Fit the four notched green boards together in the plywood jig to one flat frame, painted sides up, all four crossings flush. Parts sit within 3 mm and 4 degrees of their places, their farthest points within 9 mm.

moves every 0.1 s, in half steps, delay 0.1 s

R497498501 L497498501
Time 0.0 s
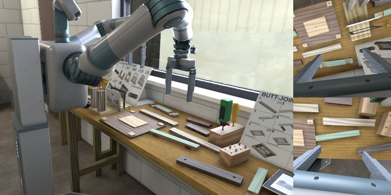C516 R538575505500600500558500418128e512487426 L485559613500600500442500582128e420505667

B496497504
B485489513
B472480525
B463474532
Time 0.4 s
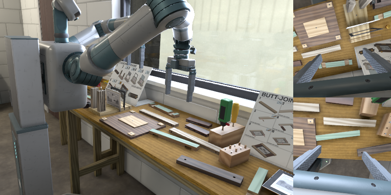C516 R536576505499600499561500421128e513487424 L479560611499600499439500579128e412505661

B461473533
L498498496 B467477529
B479485519
hold
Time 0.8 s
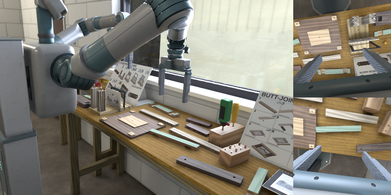C516 R531575498500600501567500426128e515487419 L465558599500600501433499574128e397505648

hold
hold
hold
hold
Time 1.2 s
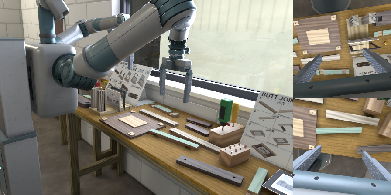C516 R532576501499600499568500426128e516487420 L466560602499600499432500574128e395505646

hold
hold
hold
hold
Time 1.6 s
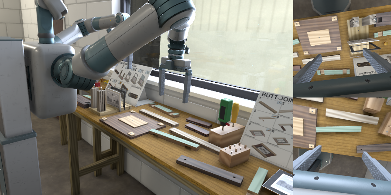C516 R531575500500600500567500426128e516487419 L465559600500600500433500574128e395505646

hold
hold
hold
hold
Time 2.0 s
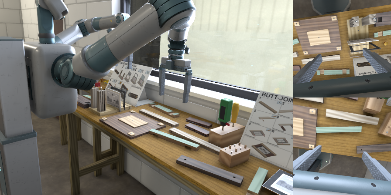C516 R531575500500600500568500426128e516487419 L465559600500600500432500574128e395505646

L518516506500488500460
L543534512500472500460
L573556516500456500460
L592570521500444500471
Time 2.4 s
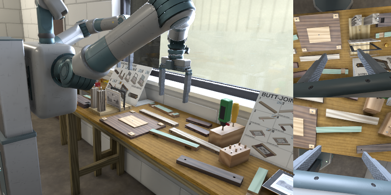C516 R531575500500600500567500426128e516487419 L471563602499600500424499565085e399507645

L605580523501438498500
L608584525501434498500
L611584525501434498500e581538465
L610584526501432498500
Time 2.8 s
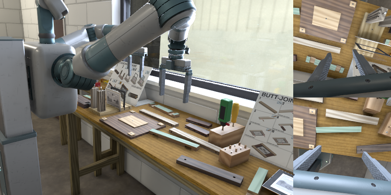C516 R531575500500600500568500426128e516487419 L489577606499600499406499534065e412513641

L611584528502432497500
L613584526502432497500
L613586526502432497500
L613586526502432497500
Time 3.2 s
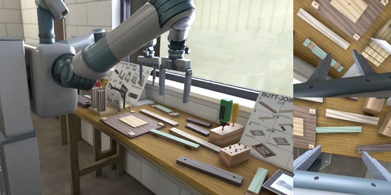C516 R531575500500600500568500426128e516487419 L508591610498600500400498496065e426521633

L613584526502432497500
L610584526502434497500
L602582523502438497500
L591580522502446497500
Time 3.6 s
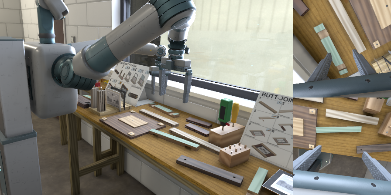C516 R531575500500600500568500426128e516487419 L524603613499600499407498463065e438529623

L568572516502458497500
L544562510502472497500
L521544505502484497500
L508524503
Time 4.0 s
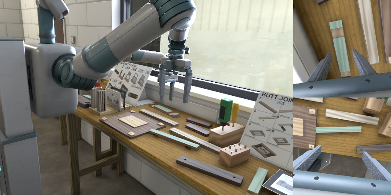C516 R532576500500600500568500426128e516487419 L535615616499600500418499443065e450541608

hold
hold
hold
hold
hold
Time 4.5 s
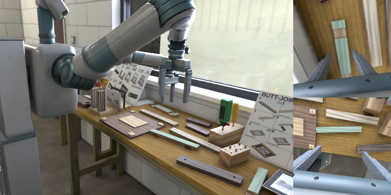C516 R531575500500600500568500426128e516487419 L536618616500600500419500442065e451543606

hold
L491494498
hold
hold
L493498500
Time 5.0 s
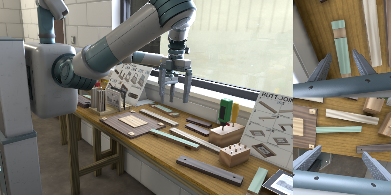C516 R531575500500600500568500426128e516487419 L536617616500600501419500442065e451543607

hold
hold
hold
L496516499
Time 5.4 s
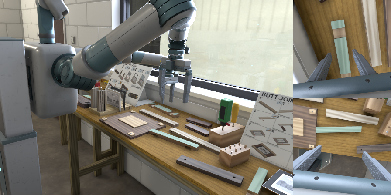C516 R531575500500600500568500426128e516487419 L536617616500600500419500442065e451543607

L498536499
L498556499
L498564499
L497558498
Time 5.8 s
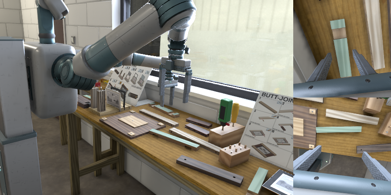C516 R531575500500600500568500426128e516487419 L536623616500600500419500442065e451546606

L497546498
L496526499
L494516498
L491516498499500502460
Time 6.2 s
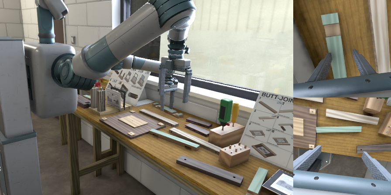C516 R531575500500600500568500426128e516487419 L537629616501600501419502442065e452550605

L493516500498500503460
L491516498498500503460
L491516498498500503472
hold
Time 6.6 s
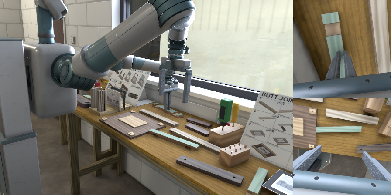C516 R531575500500600500567500426128e516487419 L537629616501600501419501442000e452551604

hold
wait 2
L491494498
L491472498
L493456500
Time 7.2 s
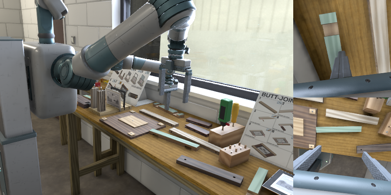C516 R531576500500600500568500426128e516487419 L536629616500600500419500442000e452550604

L494444498500500500540
L494454495500500500540
L494470495500500500540
L494486498500500500540
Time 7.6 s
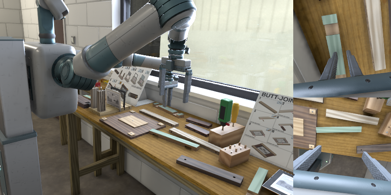C516 R531575500500600500568500426128e516487419 L536622616500600500419500442052e452546605

L494494498500500500540
L494496501500500500521
hold
hold
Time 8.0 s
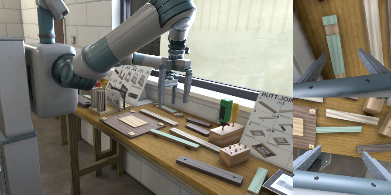C516 R531575500500600500567500426128e516487419 L536621616500600500419500442101e451545606

hold
hold
L495522496
L495546496
L495560496
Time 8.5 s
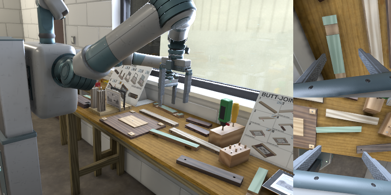C516 R531575500500600500568500426128e516487419 L536621616500600500419500442101e452545605

L496556499
L496536499
hold
hold
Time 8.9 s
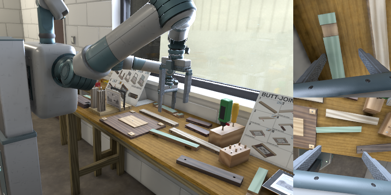C516 R531575500500600500568500426128e516487419 L536631615499600500419499442101e452552604

hold
L494498498501500498460
L496498499501500498460
L496498499500500500460
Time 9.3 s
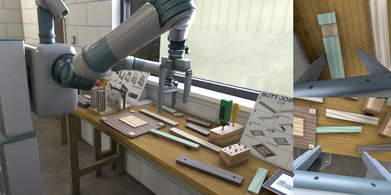C516 R531575500500600500568500426128e516487419 L536632615500600500419500442086e452551604

L496498499500500500460
L494498498500500500460
L494498498500500500460
L494498501500500500490
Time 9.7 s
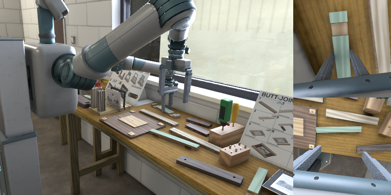C516 R531575500500600500568500426128e516487419 L536632615500600500419500442045e452552604

L494498501500500500490
L496498499500500500490
hold
hold
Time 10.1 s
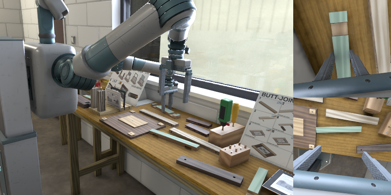C516 R531575500500600500568500426128e516487419 L536632615500600500419500442045e452552603

L494498498
hold
hold
hold
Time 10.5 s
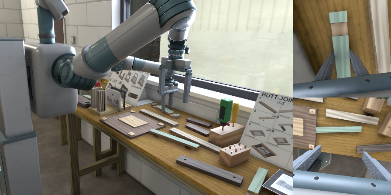C516 R531575500500600500568500426128e516487419 L536632615500600500419500442045e452552604

hold
hold
hold
L493498500
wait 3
R511504488500516500460 L494470498
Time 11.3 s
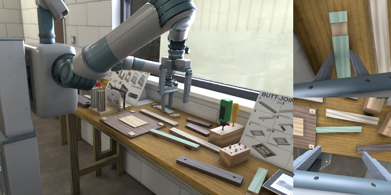C516 R531575500500600500568500426128e516487419 L536632615500600500419500442045e452552604

R525512473500532500460 L492442497
R539518461500548500460 L480418483
R547524453500558500465 L463412465498498499500
R554526448498566499500 L443428443
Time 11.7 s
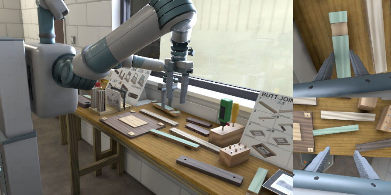C516 R535577497499600500556501417073e516489416 L535625615500600501419500442045e451547607

R558528446498570499500 L424454424498496499500e446440572
R560528442498574499500 L411478409499496502500
R562532439498576499500 L400490399499496502500
R566532437500578497500 L395494393499496502500
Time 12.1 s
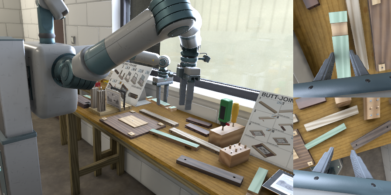C516 R545582488499600500521500402053e515493411 L526616604501600501420501440045e442536620

R568532436500580497500 L394496392499494502500
R568532436500580497500e500514490 L394498392
R568534436498580499500 L394498392498494503500
R568532436498580499500 L394498392
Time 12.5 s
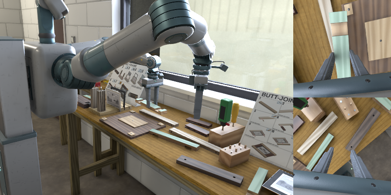C516 R557589476499600501470500404053e514497406 L507616585501600501422502438045e434529627

R568532436498582499500 L395498390499494502500e498474496
R568532436498582499500 L395498390499494502500e506476489
R568532436498580499500 L395496390e510476483
R566532437500580497500 L395502393499496502500e518484476
